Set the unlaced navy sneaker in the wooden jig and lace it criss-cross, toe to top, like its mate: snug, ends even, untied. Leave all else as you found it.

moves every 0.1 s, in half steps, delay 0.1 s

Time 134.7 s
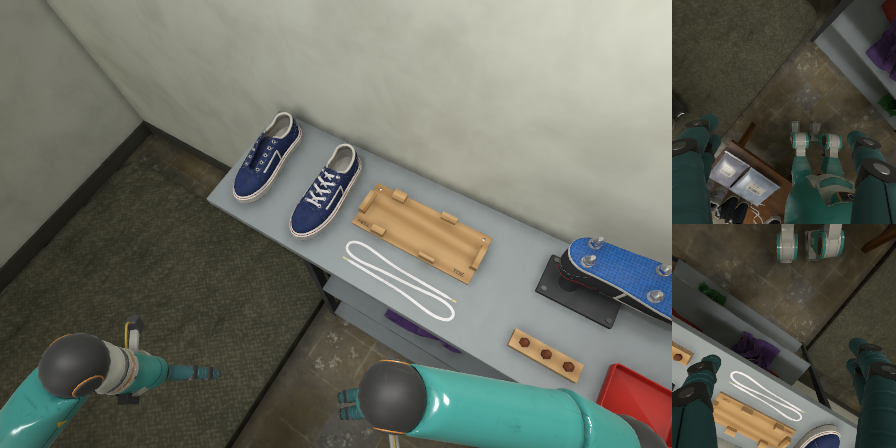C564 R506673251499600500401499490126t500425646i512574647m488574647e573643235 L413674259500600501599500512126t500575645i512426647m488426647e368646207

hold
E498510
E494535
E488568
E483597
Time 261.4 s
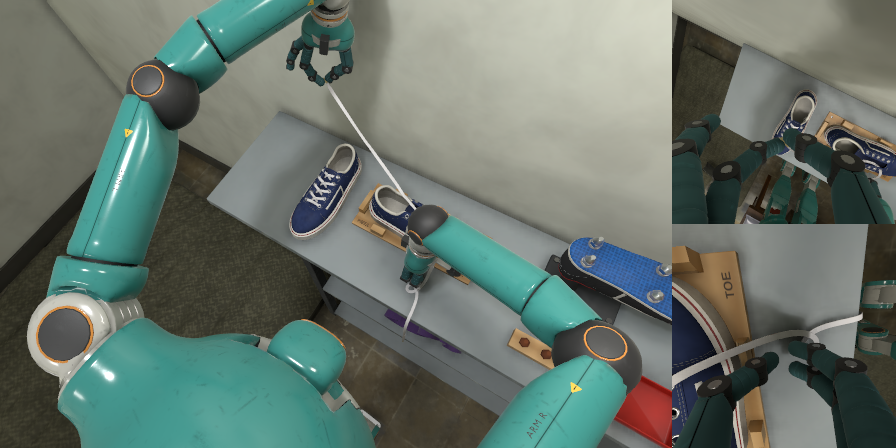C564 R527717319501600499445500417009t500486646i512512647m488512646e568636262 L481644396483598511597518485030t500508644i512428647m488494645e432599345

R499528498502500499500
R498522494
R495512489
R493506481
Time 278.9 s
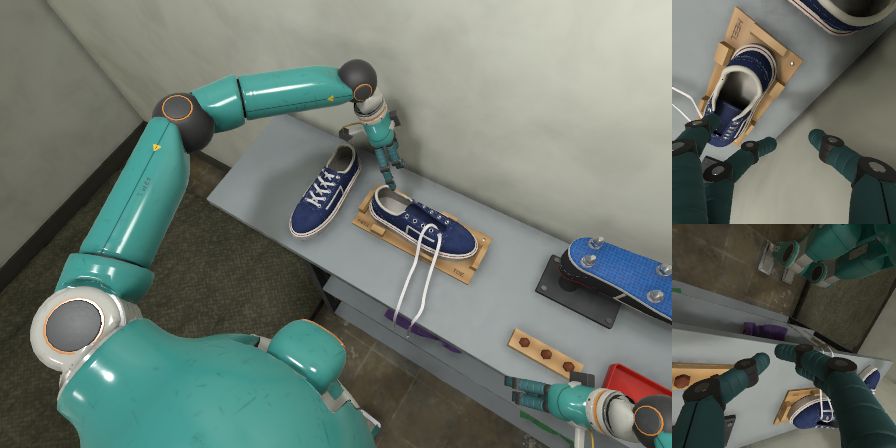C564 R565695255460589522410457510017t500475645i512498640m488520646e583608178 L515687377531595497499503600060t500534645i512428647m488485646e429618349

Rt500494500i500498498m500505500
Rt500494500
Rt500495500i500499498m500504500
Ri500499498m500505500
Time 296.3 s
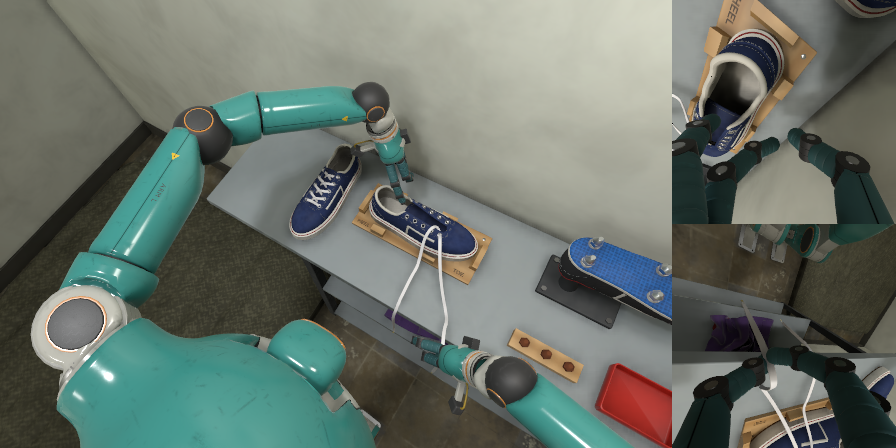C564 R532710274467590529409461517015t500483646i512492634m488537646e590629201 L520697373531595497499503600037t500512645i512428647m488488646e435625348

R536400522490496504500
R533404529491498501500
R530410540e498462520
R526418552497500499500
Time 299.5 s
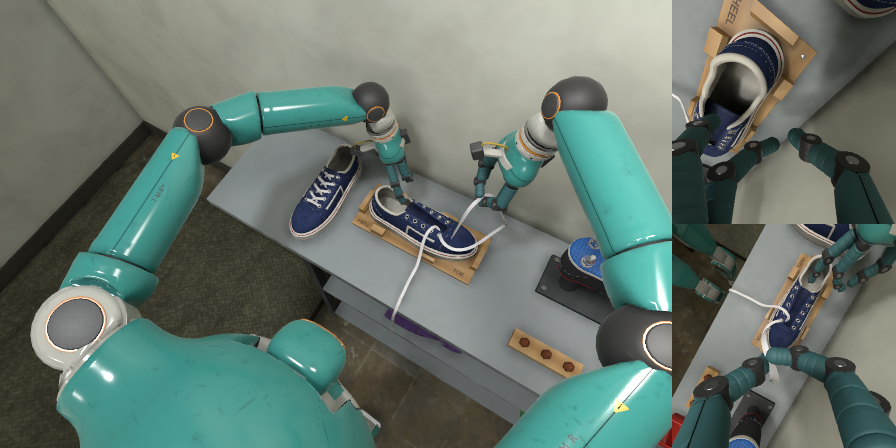C564 R554662338475597503506499600015t500483646i512492634m488537646e567607263 L520697373531595497499503600037t500512645i512428647m488488646e435625348

R505506523489536498500e473502529
R505510523489536498500e472506530
R504514521489534498500
R503510519491530496500
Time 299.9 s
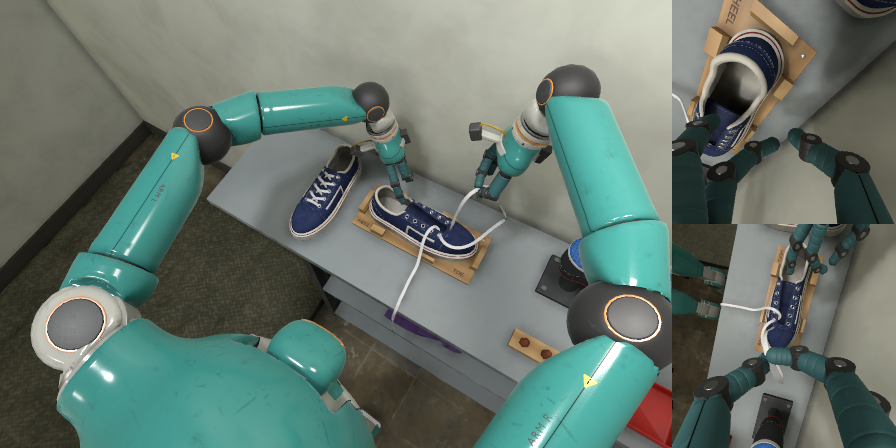C564 R555664343477597501533507594015t500483646i512492634m488537646e561608269 L520698373531595497499503600037t500512645i512428647m488488646e434625348

R502514515491526496500
R502516511493520497500
R503514508496516498500
R502512506497510499500
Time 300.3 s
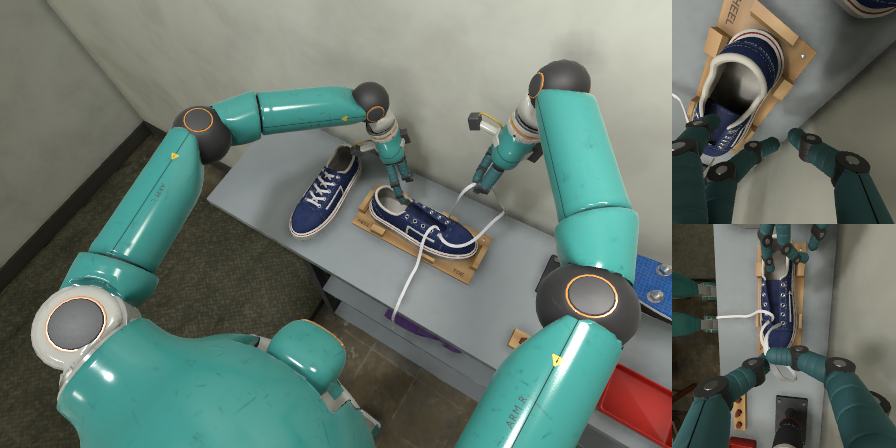C564 R555667346479598499549512586015t500483646i512492634m488537646e556611273 L520697373531595497499503600037t500512645i512428647m488488646e434625348

R500510504
R501508502
hold
R500502500
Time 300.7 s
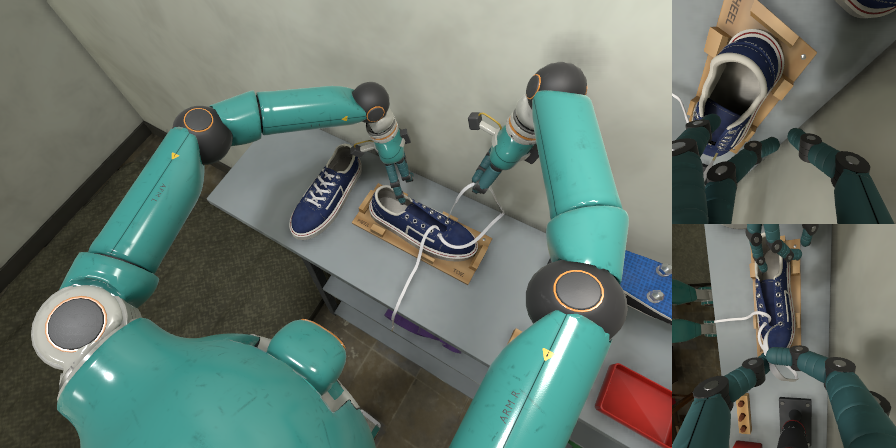C564 R556669346479598498552513585015t500483646i512492634m488537646e555612274 L520697373531595497499503600037t500512645i512428647m488488646e434625348

hold
hold
hold
hold
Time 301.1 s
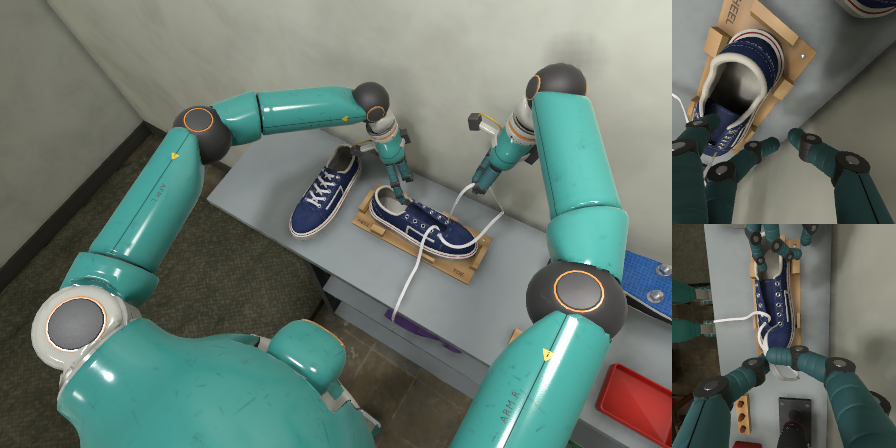C564 R556669346479598499552513585015t500483646i512492634m488537646e555612274 L520697373531595497499503600037t500512645i512428647m488488646e434625348

hold
hold
hold
hold
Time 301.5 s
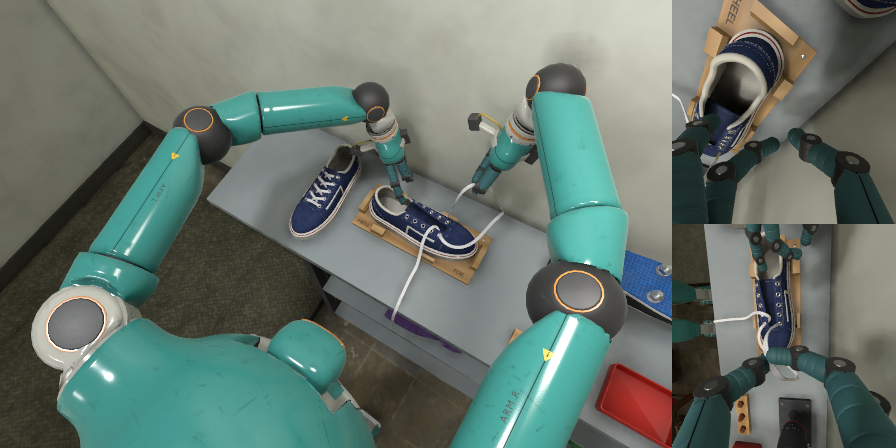C564 R555669346479598499552513585015t500483646i512492634m488537646e555612274 L520697373531595497499503600037t500512645i512428647m488488646e434625348

hold
hold
hold
hold
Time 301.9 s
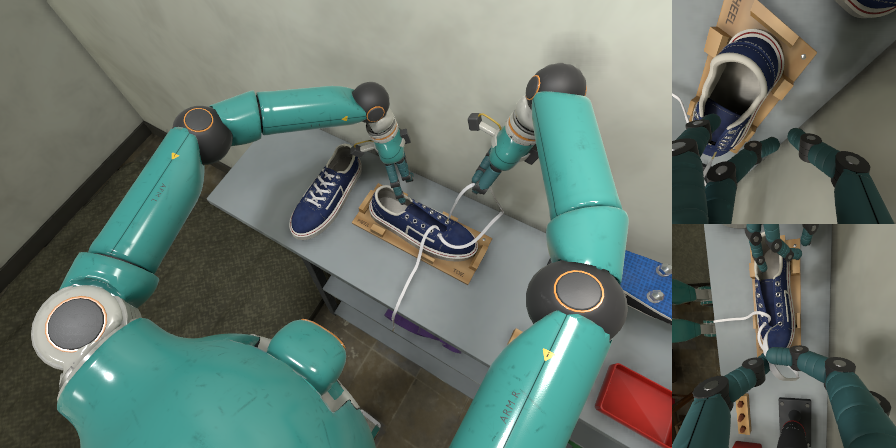C564 R556669346479598499552513585015t500483646i512492634m488537646e555612274 L520697373531595497499503600037t500512645i512428647m488488646e434625348

hold
hold
hold
hold
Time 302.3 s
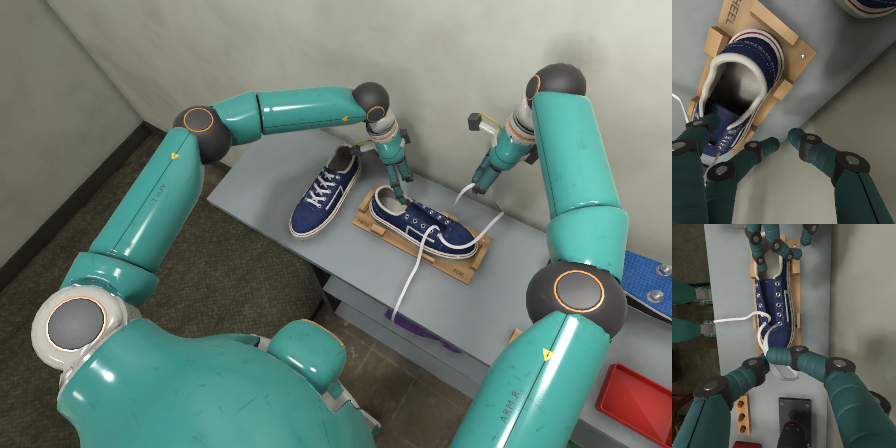C564 R556669346479598499552513585015t500483646i512492634m488537646e555612274 L520697373531595497499503600037t500512645i512428647m488488646e434625348

hold
hold
hold
R500502500
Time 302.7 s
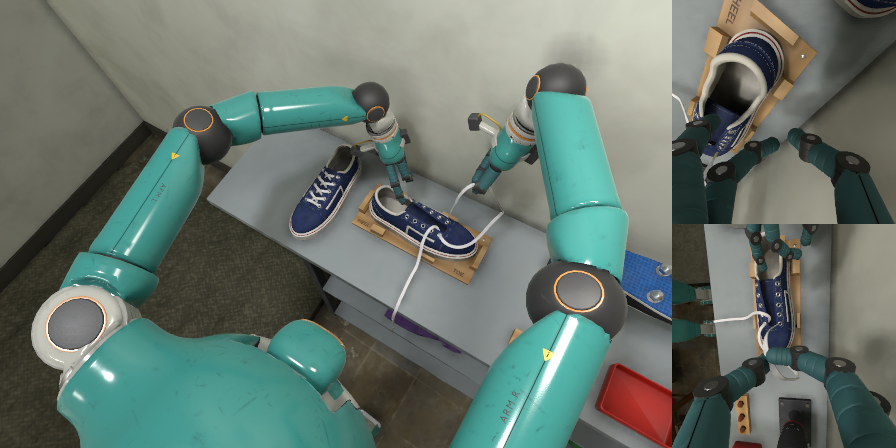C564 R556669346479598499552513585015t500483646i512492634m488537646e555612274 L520697373531595497499503600037t500512645i512428647m488488646e434625348

hold
R501504502
hold
R501504502
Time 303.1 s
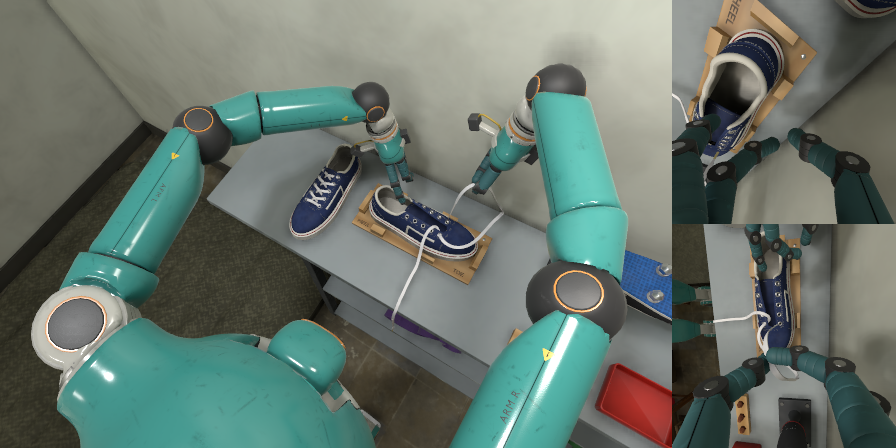C564 R556669346479598499552513585015t500483646i512492634m488537646e555612274 L520697373531595497499503600037t500512645i512428647m488488646e434625348

R501504502
R500504500
R500504500
hold
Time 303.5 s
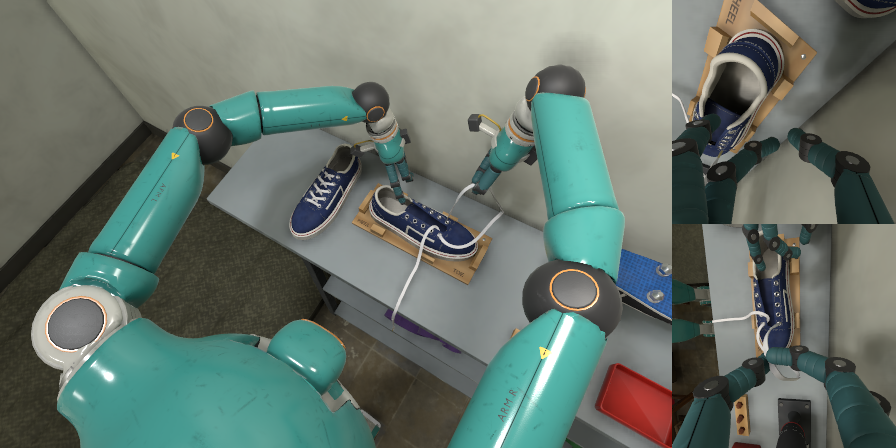C564 R556670347479598498552513585015t500483646i512492634m488537646e555613274 L520697373531595497499503600037t500512645i512428647m488488646e434625348

R501502502
hold
hold
hold
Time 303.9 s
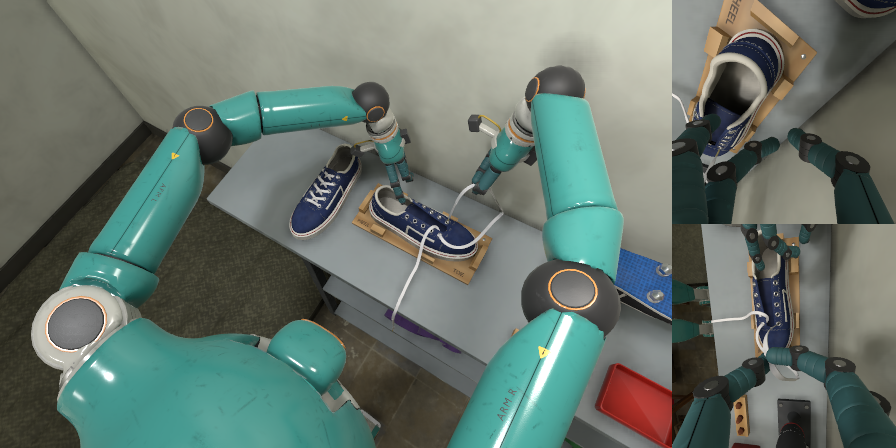C564 R556671347479598499552513585015t500483646i512492634m488537646e554613275 L520697373531595497499503600037t500512645i512428647m488488646e434625348

hold
hold
hold
R499500498
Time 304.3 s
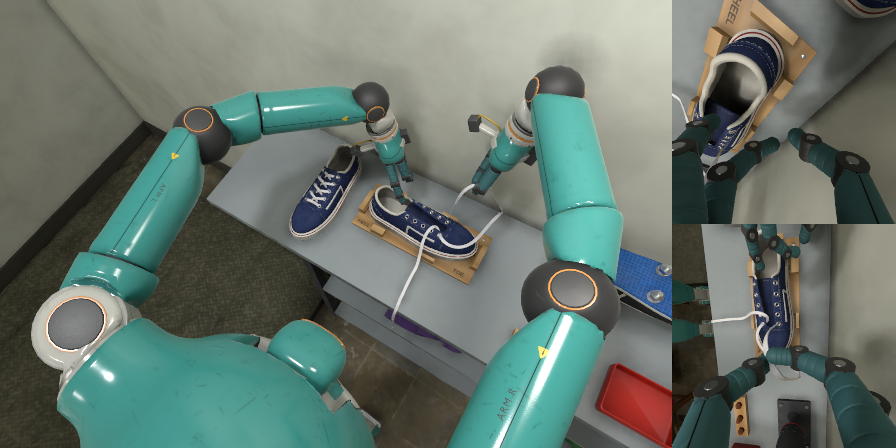C564 R556671347479598499552513585015t500483646i512492634m488537646e554613275 L520697373531595497499503600037t500512645i512428647m488488646e434625348

hold
hold
R501500497
hold
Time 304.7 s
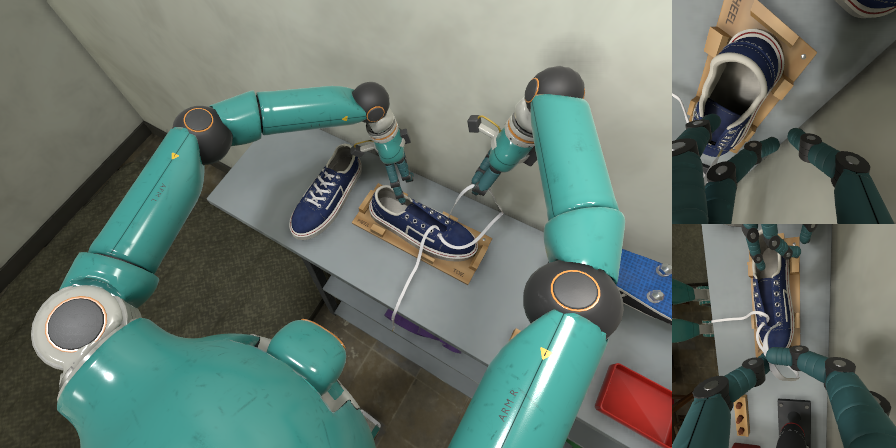C564 R556671347479598499552513585015t500483646i512492634m488537646e555613274 L520697373531595497499503600037t500512645i512428647m488488646e434625348

hold
R499500498
hold
hold
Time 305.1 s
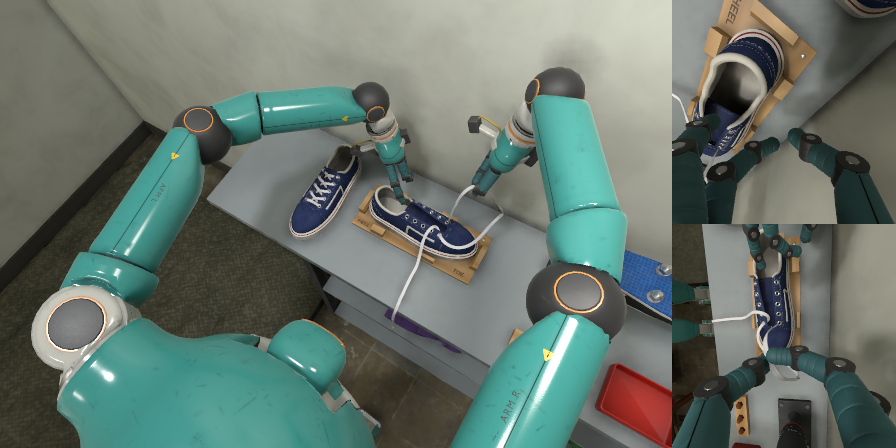C564 R556671346479598498552513585015t500483646i512492634m488537646e556613274 L520697373531595497499503600037t500512645i512428647m488488646e434625348

hold
hold
hold
hold
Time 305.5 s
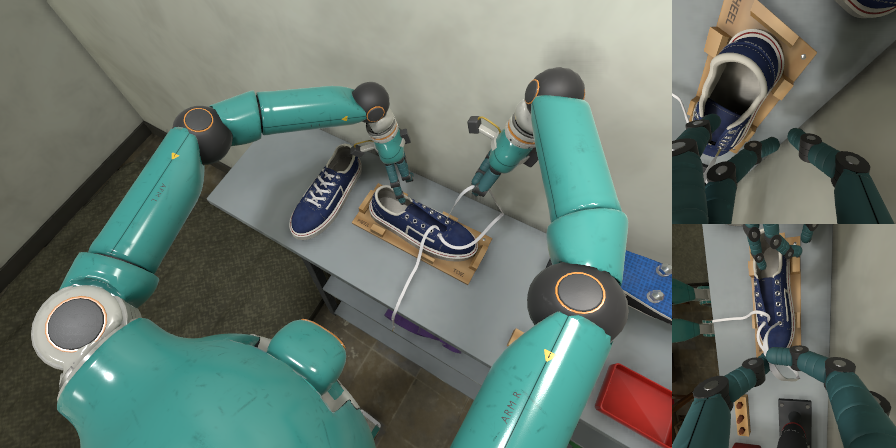C564 R556671346479598499552513585015t500483646i512492634m488537646e556613274 L520697373531595497499503600037t500512645i512428647m488488646e434625348

hold
hold
R502500499
hold
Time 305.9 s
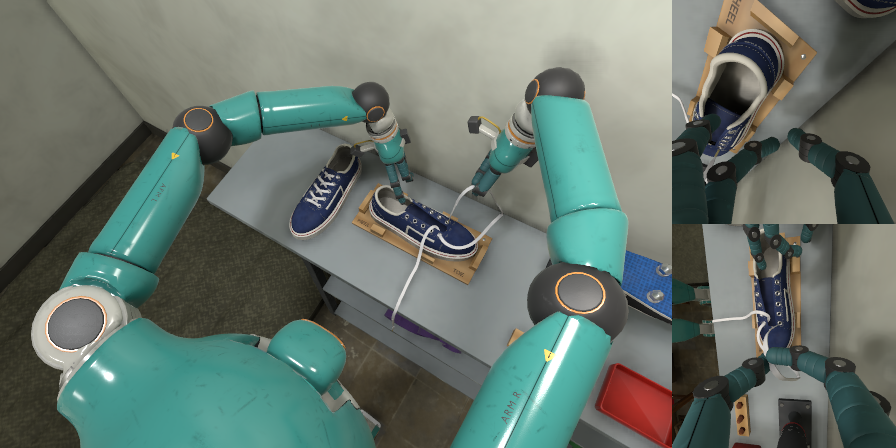C564 R556671346479598499552513585015t500483646i512492634m488537646e556613274 L520697373531595497499503600037t500512645i512428647m488488646e434625348

hold
hold
hold
hold
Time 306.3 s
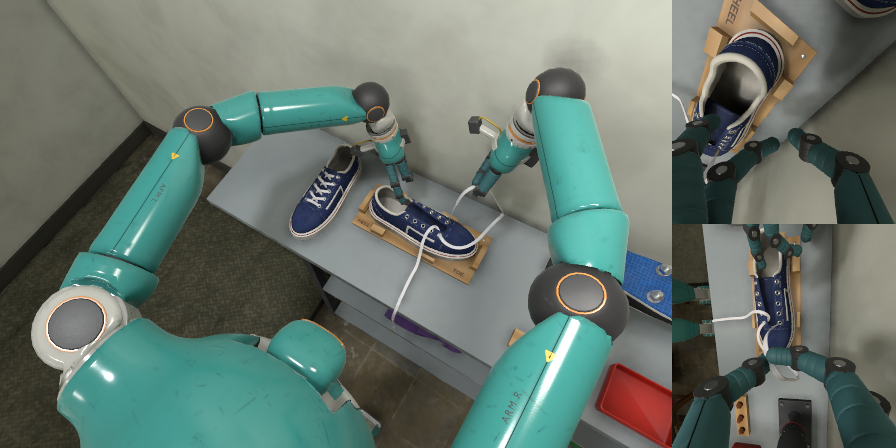C564 R556671346479598499552513585015t500483646i512492634m488537646e556613273 L520697373531595497499503600037t500512645i512428647m488488646e434625348

hold
hold
hold
hold
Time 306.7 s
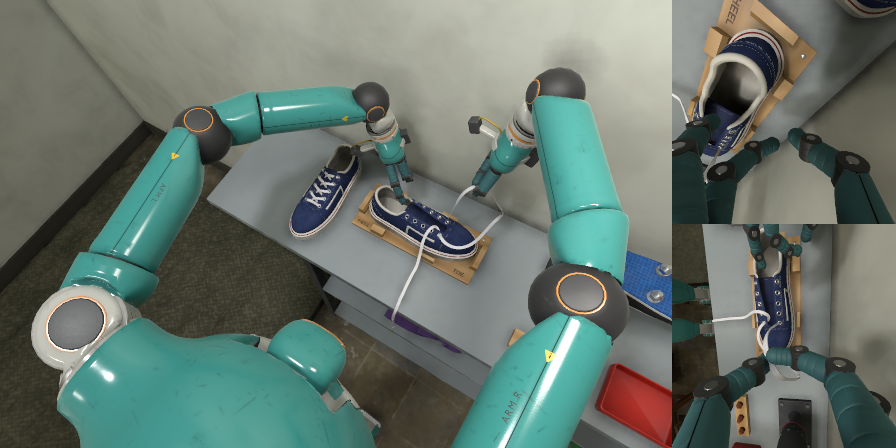C564 R556671346479598499552513585015t500483646i512492634m488537646e556613273 L520697373531595497499503600037t500512645i512428647m488488646e434625348

R498500501
hold
hold
hold
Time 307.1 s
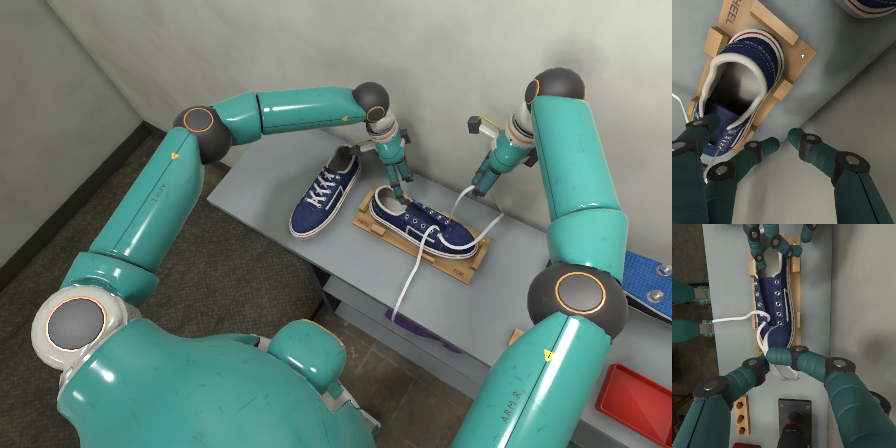C564 R556671346479598499552513585015t500483646i512492634m488537646e556613274 L520697373531595497499503600037t500512645i512428647m488488646e434625348

R498500501
hold
hold
hold
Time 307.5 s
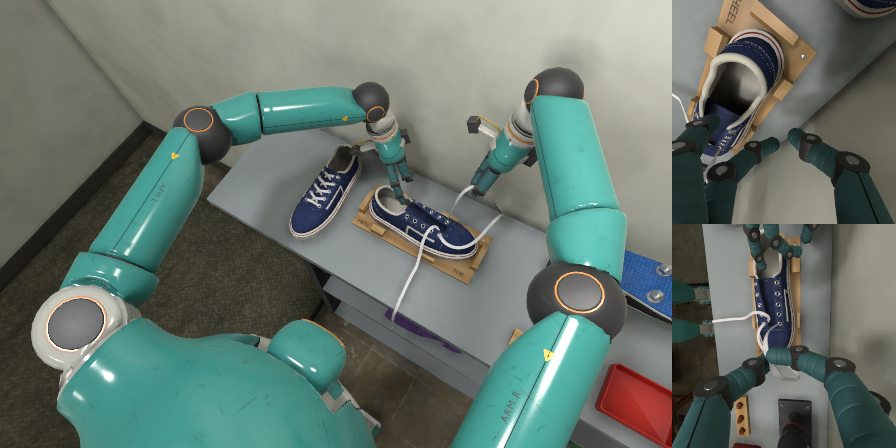C564 R555671346479598499552513585015t500483646i512492634m488537646e556613274 L520697373531595497499503600037t500512645i512428647m488488646e434625348

hold
R501502502 L505502497500504500500
L511506495503508501500
L521510492504516500500
R500504500 L527512487507522500500
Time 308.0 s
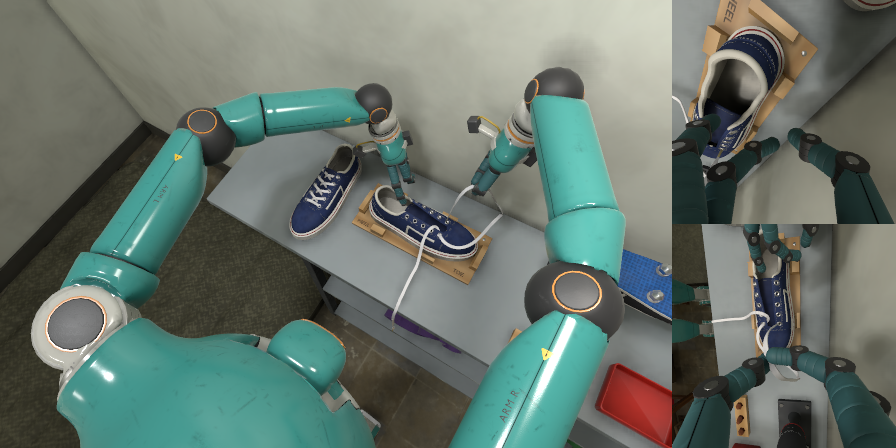C564 R556671346479598499552513585015t500483646i512492634m488537646e555613274 L522698372531595497506502600037t500512645i512428647m488488646e437626347

R500506500 L527516487507520500500
R500506500 L522518490506516498500
R498508501 L513520494503510498500
R498510501 L505522497
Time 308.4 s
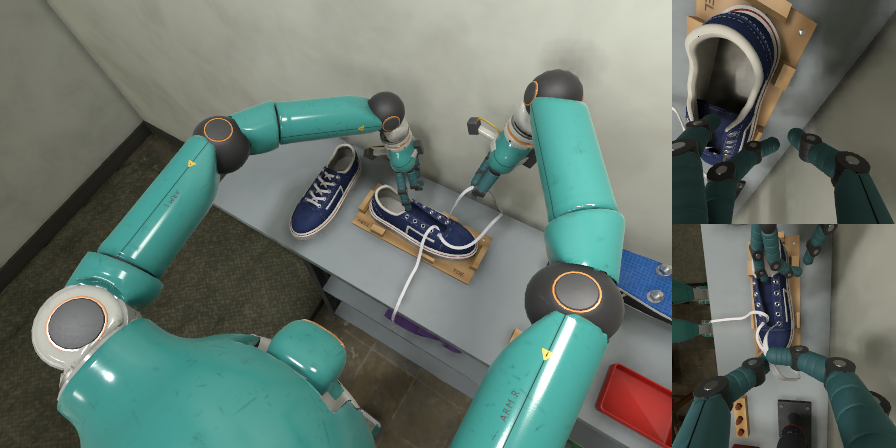C564 R556672346479598499552513585015t500483646i512492634m488537646e555614274 L527702370531595497518498598037t500512645i512428647m488488646e442629345

R500512500 L500522500
R500514500 L500520500
R500512500 L502514499
R500508500 L502508499
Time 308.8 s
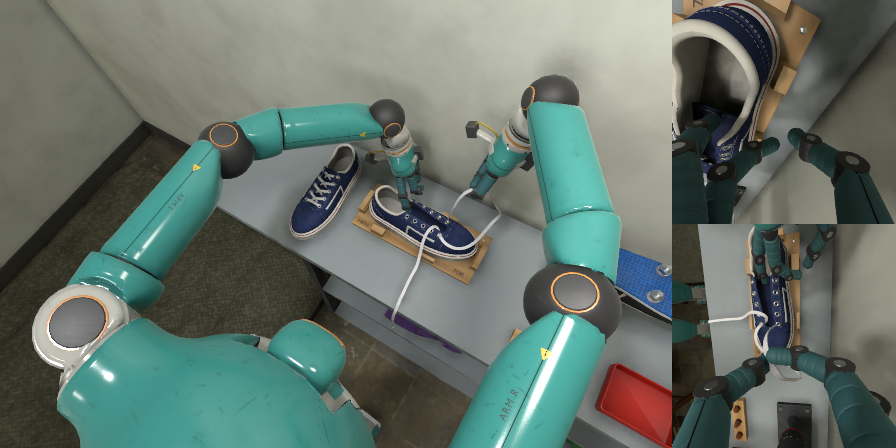C564 R556675346479598498552513585015t500483646i512492634m488537646e555615274 L527706370531595497518498598037t500512645i512428647m488488646e443631344

L500504500i500499500
hold
Li500499500
hold
hold
Li500501500
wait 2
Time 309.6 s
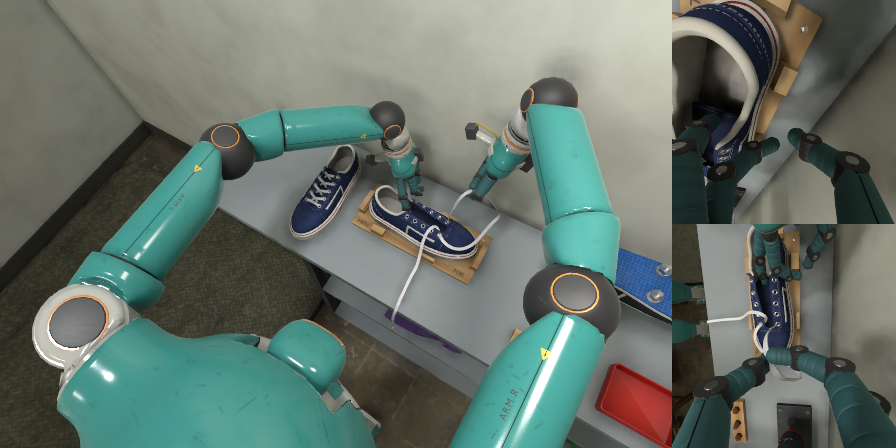C564 R556675346479598498552513585015t500483646i512492634m488537646e556616274 L527707370531595497518498598037t500512645i512428647m488488646e443632344

hold
R507502500503498498500
R516506499508494497500
R528510499513490494500
R534512502518488491500
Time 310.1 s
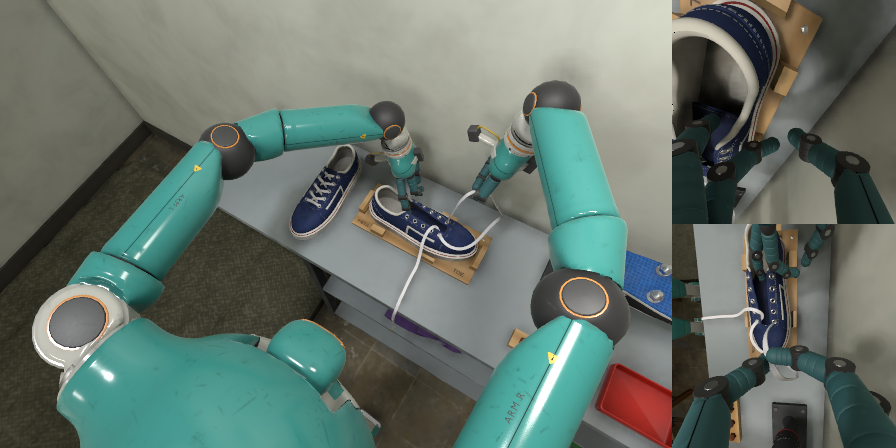C564 R559677346481598503548507587015t500483646i512492634m488537646e559615271 L527707370531595497518498598037t500512645i512428647m488488646e443632344

R536512501521486492500e538490466
R533512500522486493500
R528512499526486496500
R519512497531486497500 Li500499500
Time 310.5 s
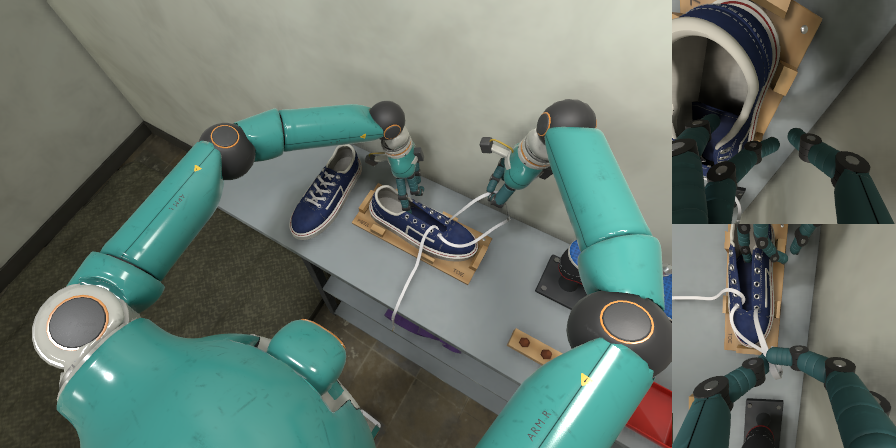C564 R566679347486597518539489591015t500483646i512492634m488537646e568614263 L527707370531595497518498598037t500512645i512428647m488488646e443632344

R515508498533486500500
R513506499534486502500
R513510499536484501500 Li500501500
R515510498536484501500
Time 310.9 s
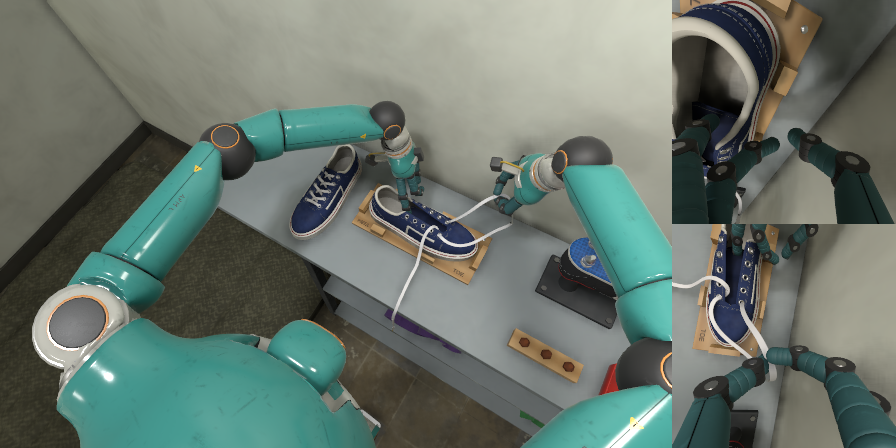C564 R569681347483590540529466589014t500483646i512492634m488537646e578617251 L527707370531595497518498598038t500512645i512427647m488488646e443632344

R517512496534486502500 Li500502500
R515512498534486502500
R513514499534486502500
R512514497534486502500 Li500501501
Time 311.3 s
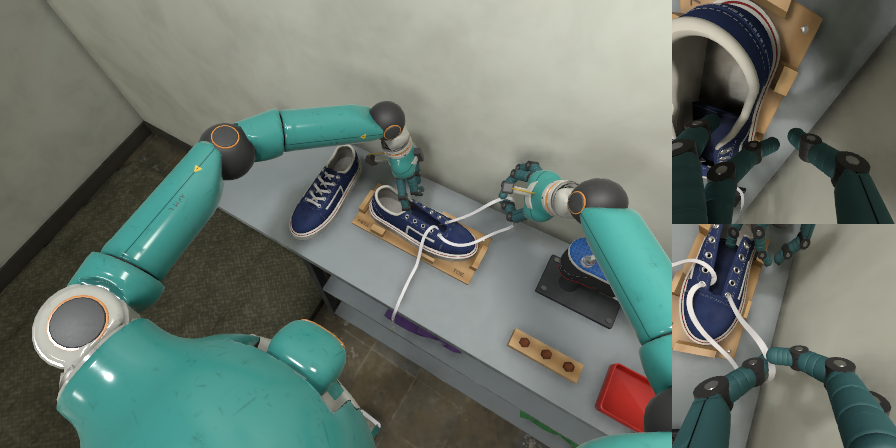C564 R572683347477577559519444580014t500483646i512492634m488537646e584625240 L527707370531595497518498598037t500512645i512428646m488488646e443632344

R512512497527488502500 Li500502501
R511508498520492502500 Li500503502
Li500502501
R502502499504500500500
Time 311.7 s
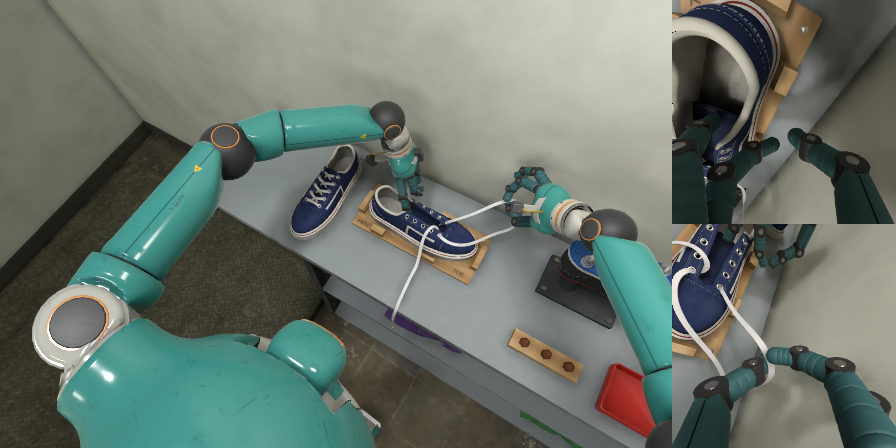C564 R574685347473567569515432572015t500483646i512492634m488537646e586632234 L527707370531595497518498598037t500512645i512429647m488488646e443632344

Li500500501
Li500499499
Li500497499
Li500497498
Li500497498
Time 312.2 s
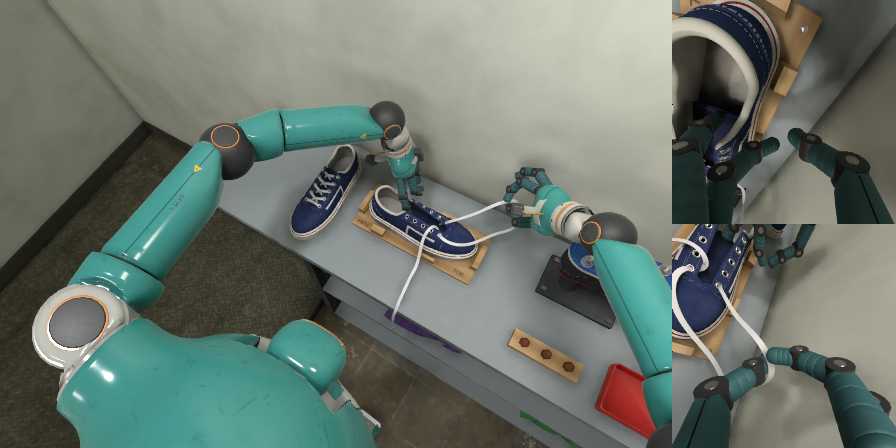C564 R574685347473567569515432572015t500483646i512492634m488537646e586632234 L527707370531595497518498598037t500512645i512427647m488488646e443632344

Li500497498
Li500498498
Li500499500
Li500502501
Li500503502
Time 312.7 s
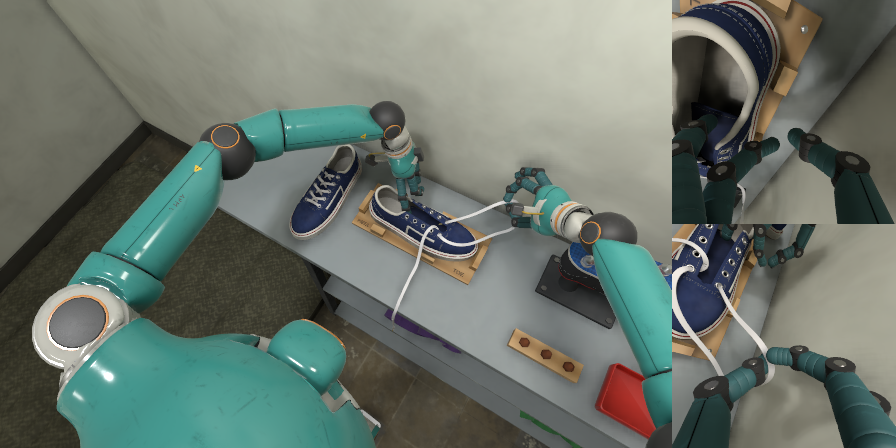C564 R574685347473567569515432572015t500483646i512492634m488537646e586632234 L527707370531595497518498598038t500512645i512426646m488488646e443632344

Li500503502
Li500503502
R498500501496500500500e500488507 Li500503502
R494498502488504500500 Li500504501
R492494503481508500500
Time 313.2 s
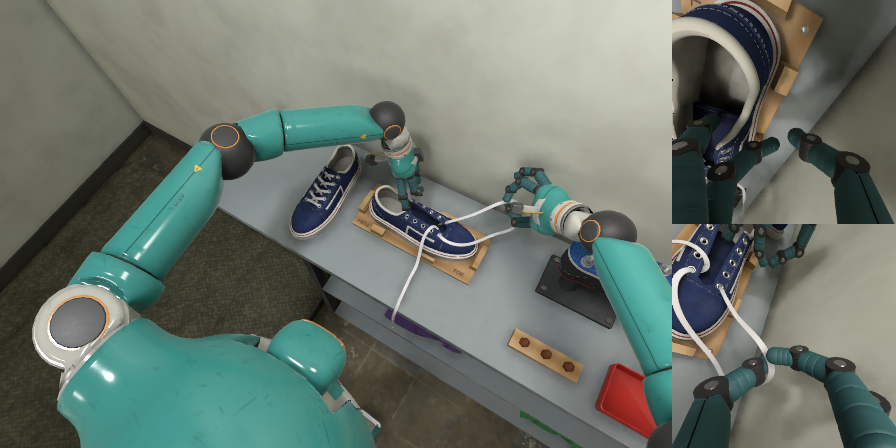C564 R574685347474569567516435574015t500483646i512492634m488537646e586629235 L527707370531595497518498598037t500512645i512428647m488488646e443632345

R488490503473510498500 Li500501500
R486490504467512497500 Li500500499
R486490504466514495500 Li500498498
R486490504466514495500 Li500496498
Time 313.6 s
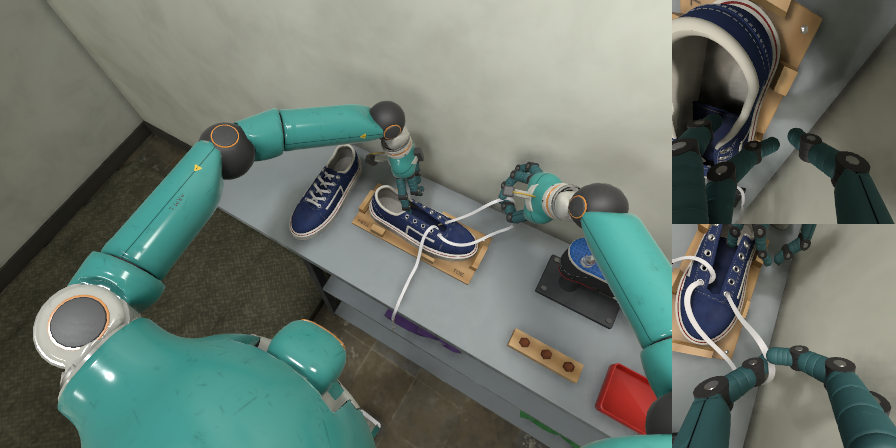C564 R571683347479581555521449583014t500483646i512492634m488537646e583623241 L527707370531595497518498598036t500512645i512429647m488488646e443632345

R486490504465514496500 Li500495498
R486490504465514496500 Li500499500
R485490502466514498500 Li500503502
R482492502466514498500 Li500503502
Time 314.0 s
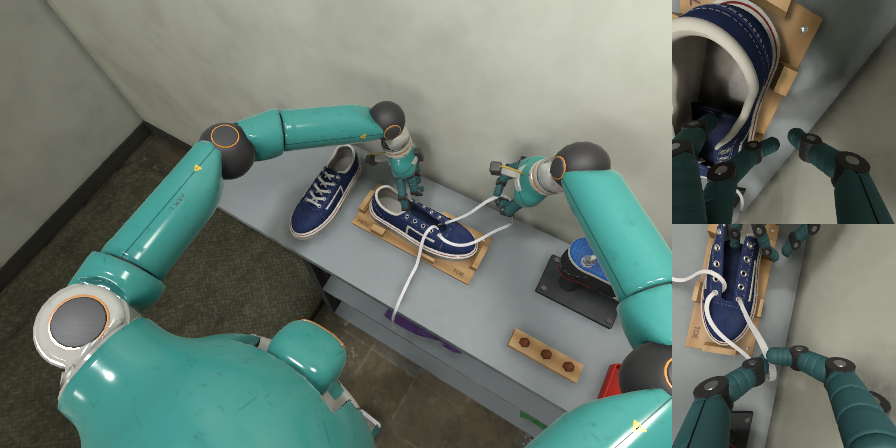C564 R568681347486594531531474591014t500483646i512492634m488537646e574616256 L527707370531595497518498598038t500512645i512426646m488488646e443632345

R481494503467514500500 Li500503502
R478496502468514499500 Li500503502
R479498501469514500500
R481502500474512500500 Li500503501
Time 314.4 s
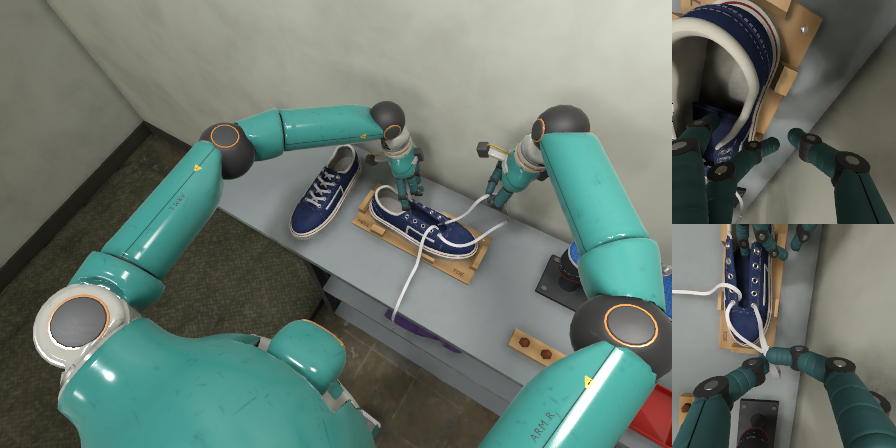C564 R564680347488599512540494592014t500483646i512492634m488537646e566615265 L527707370531595497518498598037t500512645i512428647m488488646e443632345

R486508500481512500500 Li500501500
R490510499486510500500 Li500498498
R492508498490506499500 Li500497498
R493506500494502499500 Li500497498
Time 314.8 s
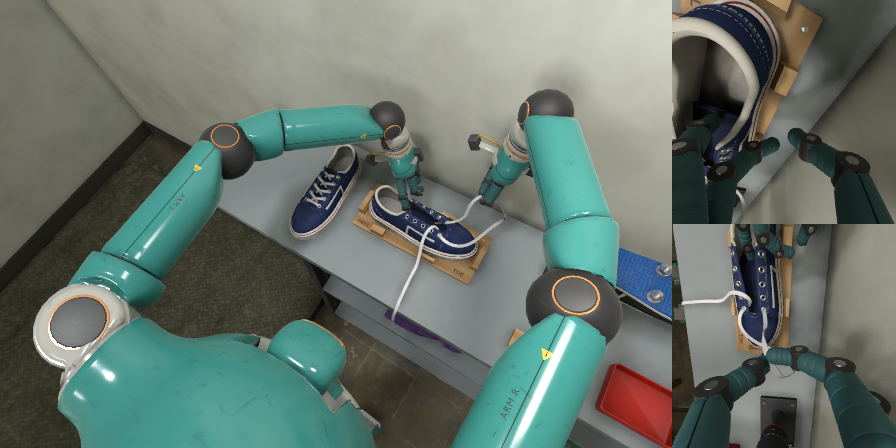C564 R561682347488599499547507588014t500483646i512492634m488537646e556618274 L527707370531595497518498598037t500512645i512427646m488488646e443632345

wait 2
Li500501501
Li500503502
hold
Li500503502
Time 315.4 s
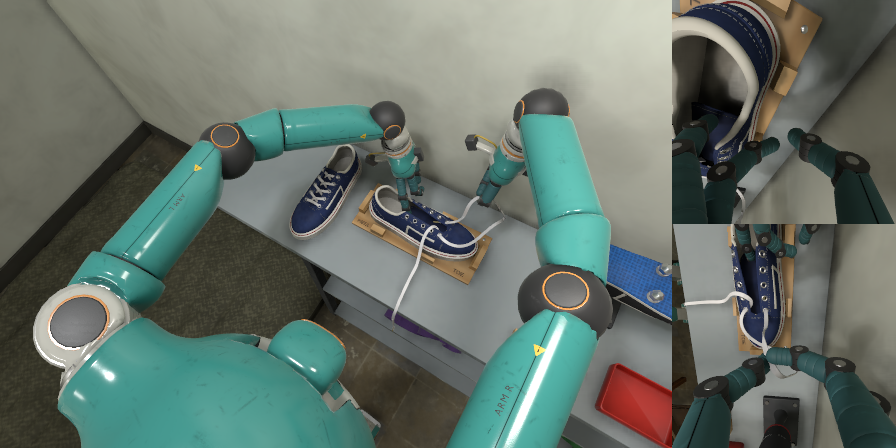C564 R561682347488599498547507588014t500483646i512492634m488537646e555618275 L527707370531595497518498598038t500512645i512427646m488488646e443632345

Li500504502
hold
Li500503500
Li500499499
Li500497498
R503502501503498501500 Li500496498
R506502501508496502500 Li500496498
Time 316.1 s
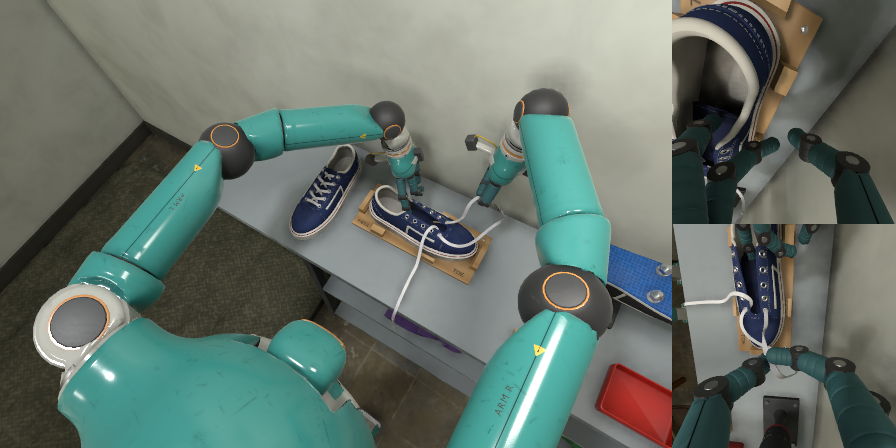C564 R561682347488599498547507588014t500483646i512492634m488537646e555618275 L527707370531595497518498598037t500512645i512428647m488488646e443632345

R510502501517490501500e537486469
R513500501524484501500 Li500499500
R514500500530482502500 Li500502501
R514504500532482501500 Li500503502
